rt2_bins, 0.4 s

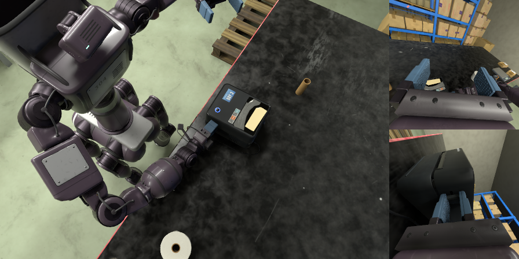R 555 129 104, 12 99 0, 0 0 100, 23. L 462 291 543, 89 -46 -7, -45 -89 12, 94. Camera 721 -281 1140, -20 32 -93, 84 54 0

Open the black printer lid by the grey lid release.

0 122 128 127 128 128 128 255 128 128 128 128 128 128 0
